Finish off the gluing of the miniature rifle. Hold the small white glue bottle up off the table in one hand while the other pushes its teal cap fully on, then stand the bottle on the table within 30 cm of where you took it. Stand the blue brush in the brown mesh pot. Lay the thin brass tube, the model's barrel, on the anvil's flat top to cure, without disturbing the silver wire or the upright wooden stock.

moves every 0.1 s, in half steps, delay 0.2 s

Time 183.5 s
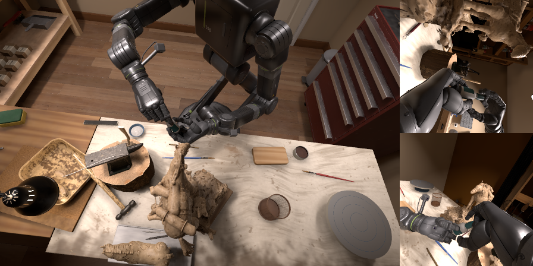C562 R481633335543588479533463413028t515516624i515577625m507543572r490540566l478539559e432624437 L485640331423437513550454574012t512471624i516433625m507454564r490457556l478458551e588684395

R483480506503500504500
R482474499497504510500m500502508 Lt503484496i502516496
R483472494494506517500m500502503
R489474492495506519500m500502501
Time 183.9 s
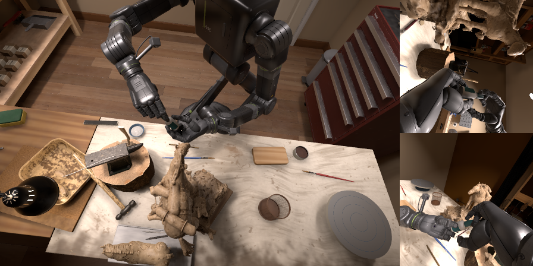C562 R478629336541589480534465413029t515516624i515577625m506543581r490540566l478539559e431621437 L484637332424437514550455574012t515472624i516434625m506455563r490457556l478458551e587684394

R493482493494506515500m500499493 Lt500483495
R497490496495504509500m500499492
hold
hold
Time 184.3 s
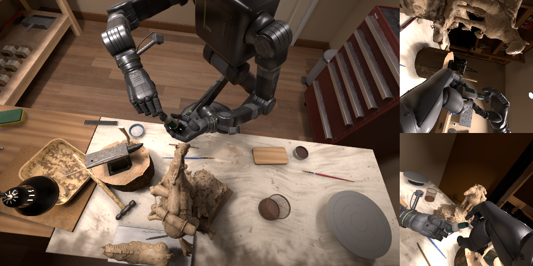C562 R476626334530592475534466413029t515516624i515577625m506544579r490540566l478539559e431616436 L483637332424436514551456574012t514472624i515434625m506455563r490457556l478458551e586684394

hold
R505498503501498508500t500505500i500496500
R506498501500498514500
R510496501501496518500i500496500
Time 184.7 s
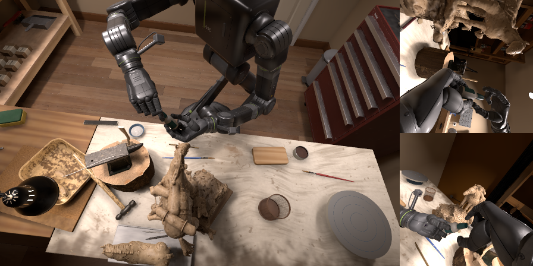C562 R475625333529592475534465413029t515517624i515577625m506544575r490540566l478539559e430616436 L483637332424436514551456574012t513472624i515433625m506455563r490457556l478458551e586684394

R510496501500496516500t500503500i500496500
Rt499503500
Ri499497500
Rt500503500i500497500
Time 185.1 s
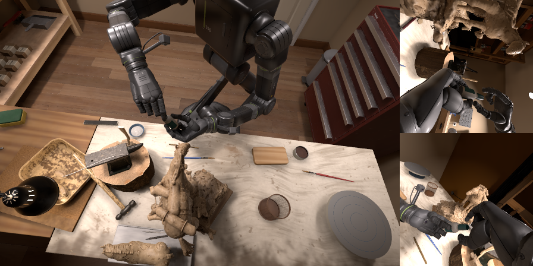C562 R477625333519595476540470413021t516522624i516572625m506544575r490540566l478539559e431612434 L483637332424436514551456574012t513472624i515433625m506455563r490457556l478458551e586684394

Rt500503500i500497500
Rt500503500i500496500
Rt500504500
Ri500496500
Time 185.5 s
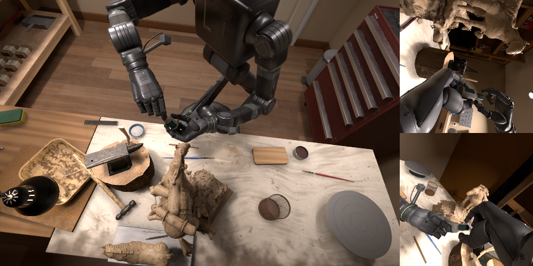C562 R477625333519595476540470413016t515525624i515568625m506544575r490540566l478539559e431612434 L483637332424436514551456574012t513472624i515433625m506455563r490457556l478458551e586684394

Rt500504500i500496500
Rt500503500i500496500
Rt500503500i500496500
Rt500503500i500496500
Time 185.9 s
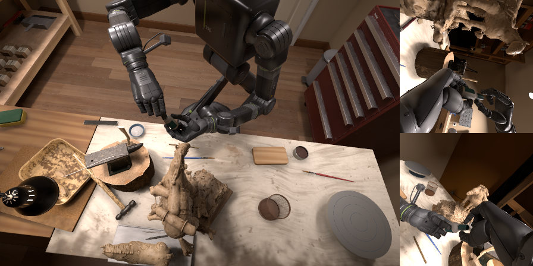C562 R477625333519595476540470413009t515529624i516564625m506544575r490540566l478539559e431612434 L483637332424436514551456574012t513472624i515433625m506455563r490457556l478458551e586684394

Rt500503500i500496500
Rt500499500i500499500
R498498502500500502500t500504498i501495498m500500499r500500499
Rt501510497i502491497m500500497r500500497l501500497
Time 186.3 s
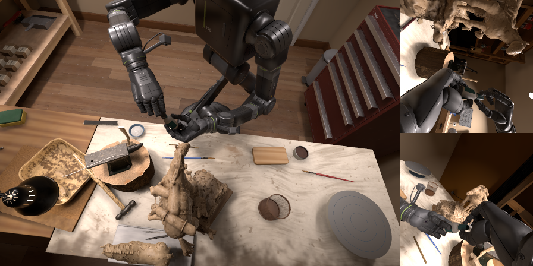C562 R477625333519595476540470413006t515532624i515560626m506544575r490540566l478539559e431612434 L483637332424436514551456574012t513472624i515433625m506455563r490457556l478458551e586684394

Rt501513496i502489496
Rm500500497r500500497
R501496504m500500497r500500497l501500498
Rm500500497l501500498
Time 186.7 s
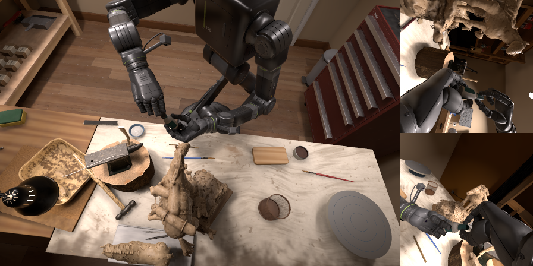C562 R477625333518595476540471413004t516533624i516559625m506544572r490540563l479539557e431612434 L483637332424436514551456574012t512471624i515433625m506455563r490457556l478458551e586684394

Rm500500497r500500497l500500498
Rm500500497l500500498
Rm500500497r500501497l500500498
hold
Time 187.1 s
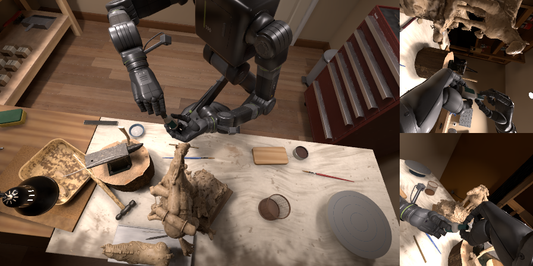C562 R477625333518595476540471413004t516533624i516559625m506544568r490540560l479540554e431612434 L483637332424436514551456574012t512471624i515433625m506455563r490457556l478458551e586684394

R498496502m500500497r500501498l500501498
hold
R496494503
R497492505m500501498r500501499l500501499
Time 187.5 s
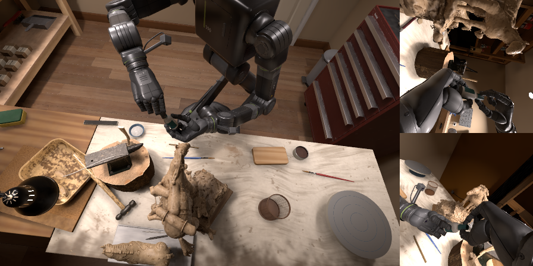C562 R477625333518595476540471413004t516533624i516559625m506544565r490541557l479540552e431612434 L483637332424436514551456574012t512471624i515433625m506455563r490457556l478458551e586684394

hold
hold
Rr499502499l500501500
hold
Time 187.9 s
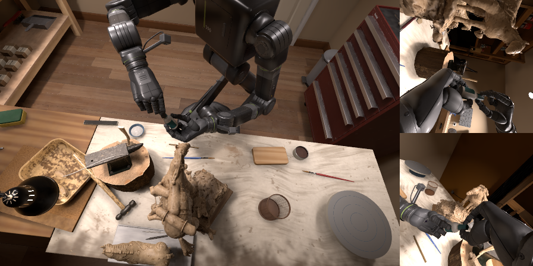C562 R477625333518595476540471413004t516533624i516559625m506545563r490542556l478541551e431611434 L483636332424436514551456574012t512472624i515434625m506455563r490457556l478458551e586684394

hold
Lt501492498i501508498
Lt499500500i500501500
Lt500501500i500499500
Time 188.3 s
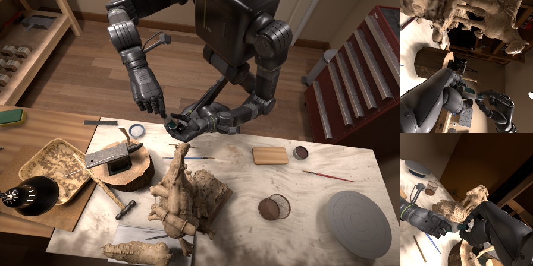C562 R477625333518595476540471413004t516533624i516559625m506545563r490543556l478542551e431611434 L483636332424436514551456574012t512472624i515433625m506455563r490457556l478458551e586684394

Lt500501500i500498500
Lt500501500i500498500
Lt500502500i500497500
Lt502508500i500492500m500501504r500502504l500502502
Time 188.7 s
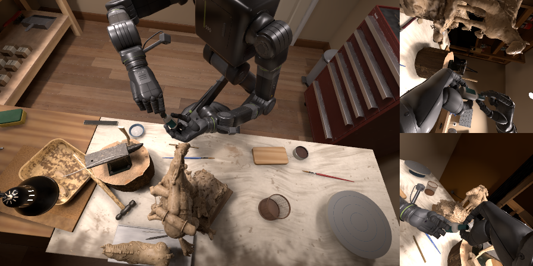C562 R476624333518595476540470413004t515533624i516559625m506545563r490543556l478542551e431611434 L483637332424436514551456574016t512474624i515431626m506455563r490457556l478458551e586684394

Li500493500m500501506l501503503
Lt503506500i500496500m500500506r500502507l501502505
Lm500500506r500500504
Lm500500505r500500504l500501503
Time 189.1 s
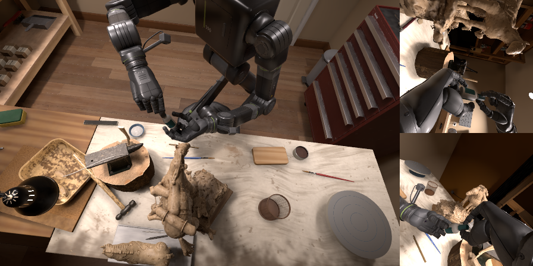C562 R476624333518595476540470413004t515533623i516559625m506545563r490543556l478542551e431611434 L483637332424436514551456574026t513481624i515424626m506456568r490459559l479461554e586684394

Lm500500504l500500502
Lm500500502r500500502l500500502
Lr500500502
R498494502t503511497 Ll500500502
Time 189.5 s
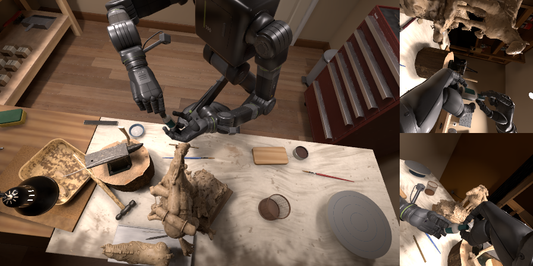C562 R476625333518595476540471413004t515533623i516559625m506545563r490543556l478542551e431611434 L483637332424436514551456574028t515483624i515424626m506456574r490459564l479461558e586684394

R494490503 Lr500501501
R491482505
R487476506
R483478510500500502500e493480507
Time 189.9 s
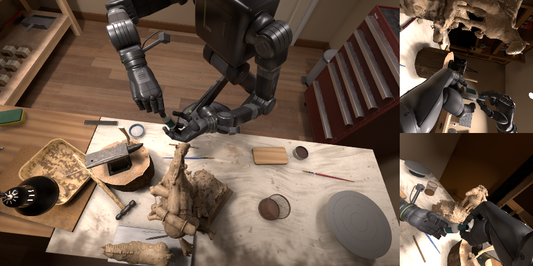C562 R476624333518595476540470413004t515533624i516559625m506545563r490543556l478542551e431611434 L483637332424436514551456574028t515483624i515424626m506456574r490459566l478461560e586684394

R480488515501500508500
R481510521502500514500 L504498501
R487538524503500520500 L512498500
R492566529505502523500 L524498497498498498500
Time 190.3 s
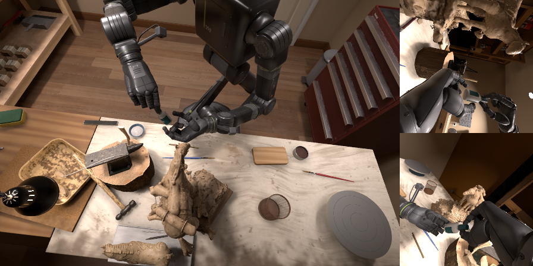C562 R473621335515596477541472413004t516533624i516559625m506545563r490543556l478542551e430608435 L483637332424436514551456574028t515483624i515424626m506456574r490460566l478461560e586684394

R497592535506502529500 L536500495495496495500
R499608536507502533500 L548506493490494489500
R499616538507500535500 L558512494484490484500
R499614535506500531500e496526513 L564516493477486479500
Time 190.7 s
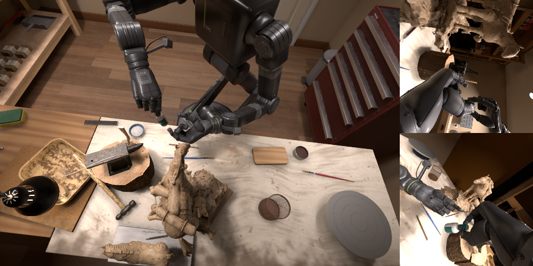C562 R470635341498598480544483412004t516533624i516559625m506545563r490543556l478542551e428610439 L489637331422438514549456576028t515483624i515424626m506456574r490460566l478461560e590683394

R499610533506502527500e499528508 L564520495470480472500
R500602526505502523500e503532504 L560524498465476465500
R501594520505500518500e506538501 L556528498460474461500
R500578514502500512500e506534501 L554530498460474461500
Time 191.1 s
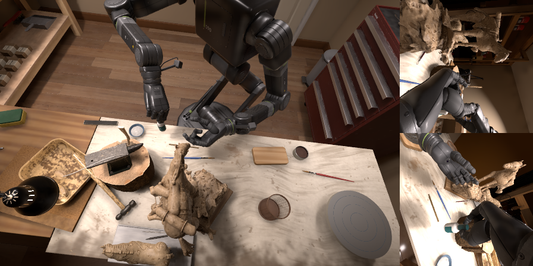C562 R470657347478596484546495411004t516533624i516559625m506545563r490543556l478542551e426615442 L501642330412454514533463587028t515483624i515424626m506456574r490460566l478461560e602679397

R499562508501500506500 L554530498460474461500
R499548504 L554530496462476461500
R498532500 L553530492466480458500
R500520500 L557532486473486453500
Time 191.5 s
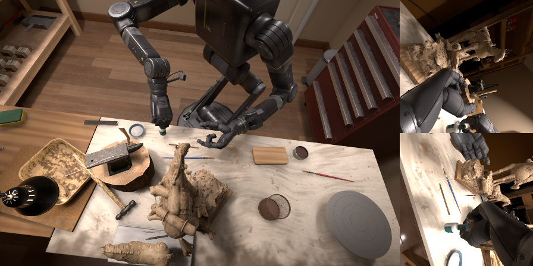C562 R469672349471595485546500411004t516533624i516559625m506545563r490543556l478542551e427622442 L511649329402482506509482598028t515483624i515424626m506456574r490460566l478461560e610674405

R498510500 L558534480481490448500
R498506502 L559536473488494445500
R498502502 L558536468494498442500
L557536464498500442500
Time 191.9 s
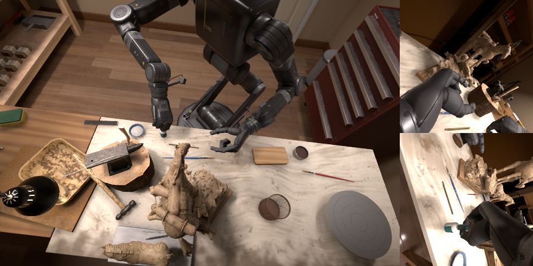C562 R469676349471595485546500411004t516533624i516559625m506545563r490543556l478542551e428625442 L523657325401515498497498600028t515483624i515424626m506456574r490460566l478461560e616669410

L557534462500500441500
L552532464501500447500
L540526472502500455500
L529520480501500465500
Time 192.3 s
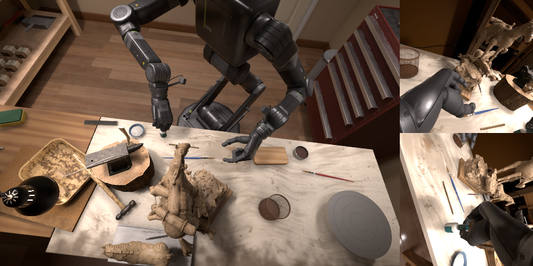C562 R469676349471595485546500411004t516533624i516559625m506545563r490543556l478542551e428625443 L535666318414551497497501600028t515483624i515424626m506456574r490460566l478461560e624664404

L520514487501500476500
L511508492500502486500
hold
L498500500500500498500
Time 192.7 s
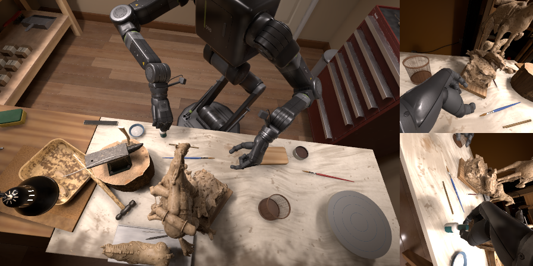C562 R469676349471595485546500411004t516533624i516559625m506545563r490543556l478542551e428625443 L541670314427568498497500600028t515483624i515424626m506456574r490460566l478461560e628659396

hold
hold
hold
hold
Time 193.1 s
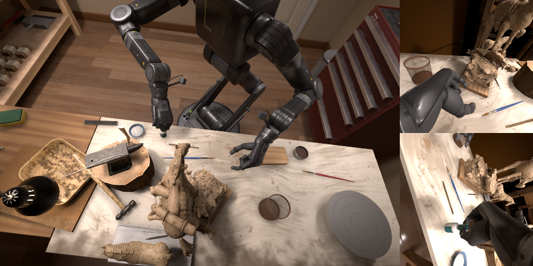C562 R469676349471595485546500411004t516533624i516559625m506545563r490543556l478542551e428625443 L542671314428569498498501600028t515483624i515424626m506456574r490460566l478461560e628659395

R498500500
R498500498
hold
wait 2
Lt500501500i500498500
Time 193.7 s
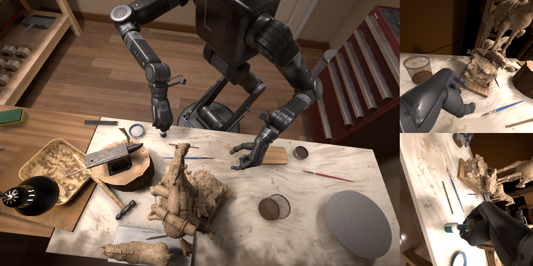C562 R469676349471595485546500411004t516533624i516559625m506545563r490543556l478542551e428625442 L542671314428569498498501600028t515483624i515424626m506456574r490460566l478461560e628659395

Lt500507501i499491501
Lt500517501i499481500
Lt500524499i500476498
Lt500522498i501481497
hold
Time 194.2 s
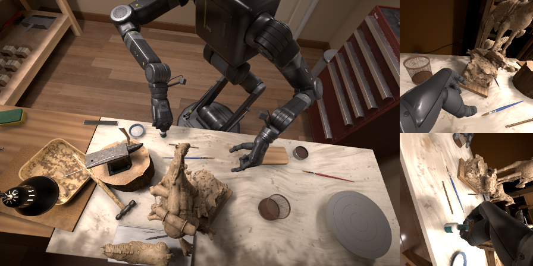C562 R469676349471595485546500411004t516533624i516559625m506545563r490543556l478542551e428625442 L542671314428569498498501600047t515495625i514409626m506456574r490460566l478461560e628659395

hold
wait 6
Rt502508498i501492498 Lt500492502i499509502
Rt500503499i500497499 Lt500487502i499515502
Rt500499500i500501500 Lt500485500i500516496
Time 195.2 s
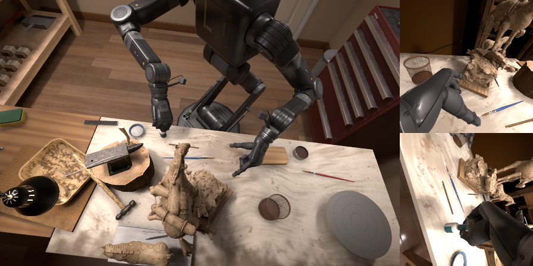C562 R469676349471595485546500411004t516533624i516559625m506545563r490543556l478542551e428625442 L542671314428569498498501600072t515512623i515395624m506456574r490460566l478461560e628659395

Rt500499500i500501500 Lt500489496i500512492
Rt500498500i500502500 Lt500491491i501511485
Rt501498500i500502500 Lt501489484i501511487
Rt501494500i500506500m500500502r500499501l500499501 Lt501490486i502510491
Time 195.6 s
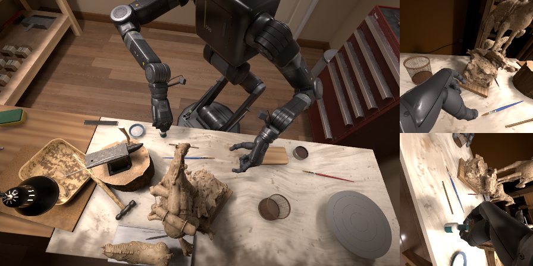C562 R469676349471595485546500411007t515531624i516561625m506545563r490543556l478542551e428625442 L542671314428569498498501600045t515496623i515414621m506456574r490460566l478461560e628659395

Rt500492500i499510500m500501504r500499502l501498504 Lt501489491i501509497
Rm500499505r500498506l500499503 Lt501489497
Rt499496500m500500506r500499504l501498505 Lt501489499i500505500
Rm500499505r500499506l500500503 Lt500496500i500501500
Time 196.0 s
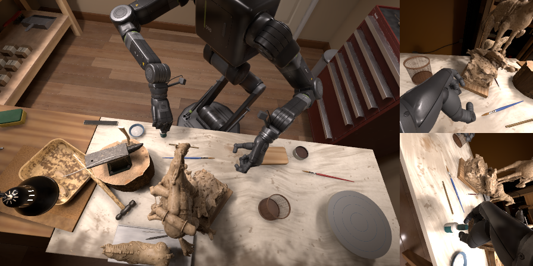C562 R469677349471595485546500411015t516526624i516567625m506546565r490542557l478541552e428625442 L542671314428569498498501600025t516483607i517428608m506456574r490460566l478461560e628659395

Ri500501500m500499505r500499505l500500503 Lt499503499i500503499m500500499r500500499l501499499
Rm500500502r500499503l500500502 Lt500504500i500502500m500500501r499500500l501500500
Rm500500502r500500502 Lt500498500i500502500m500500501r500500501
Rl501500501 Lr500500501
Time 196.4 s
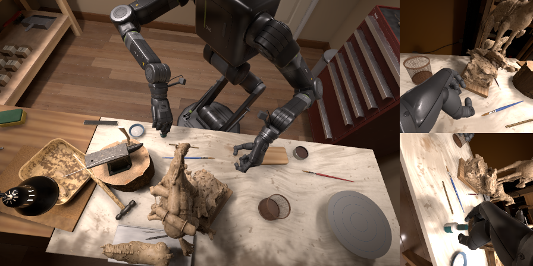C562 R469677349471595485546500411021t515522624i515572625m506544572r490540564l478540557e428625442 L542671314428569498498501600016t517475606i517432607m506456574r490460566l479461560e628659395

Rl501500501 Lt501496500
Rm500499501 Lt500498499i500503499m500500499r500500499l500500499
Rl500499501 Lt500499500i500501500m499500500
Lt500499499i500502499m500500499
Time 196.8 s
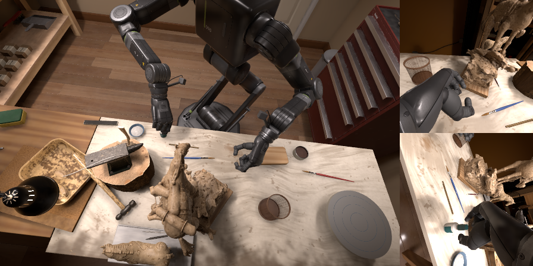C562 R469677349471595485546500411021t515522624i515573625m506544573r490540566l478540559e428625442 L542671314428569498498501600013t517473607i517434607m506456574r490460566l479461560e628659395

Lt501500500i500499500m500500501
Lr500500501l500500501
R498494502 Lt500500501i500499501
R498486502
R496472503 L490496503500500498500
R493462505 L477496507501500494500
R484452514 L457494512500500488500
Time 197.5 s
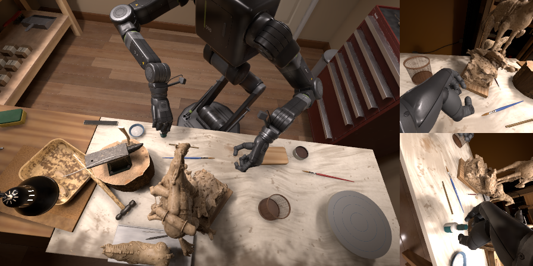C562 R469676349471595485546500411021t515522624i515573625m507543574r490540566l478539560e428625443 L542671314428569498498501600011t518472607i518434608m506456575r490460566l479461560e628659395

R472450528 L441492514499502482500
R454450545 L420490519501502476500
R440456559 L406490523502500469500
R426460573e458470587 L400490524501500467500
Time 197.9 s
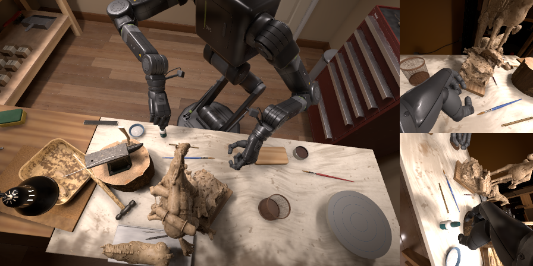C562 R467667352471595485546500411021t515522624i515573625m507543574r490540566l478539560e425621445 L535670316433574498498500600011t517472607i518434608m506456575r490460566l479461560e624662389

R417466582e460470601 L404494524499500466500
R413466587e465472608 L416510522499502466500
R415466587e475478607 L432526518499502468500
R415466587e483478607 L453546513502502473500
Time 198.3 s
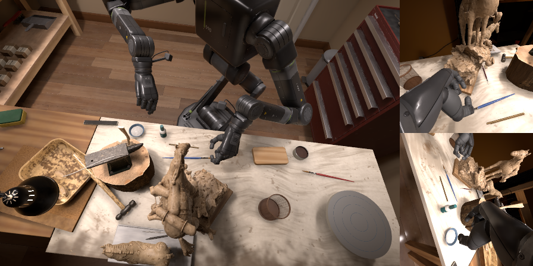C562 R454660365471594485546500411021t515522624i515573625m507543574r490540566l478539560e417615461 L517670320449586499498500600011t517472607i518434608m506456575r490460566l479461560e609665364

R416466589 L469556510501500478500
R414466589 L485560508502500484500
R416466589 L493552505501502490500
R417468584 L498538502
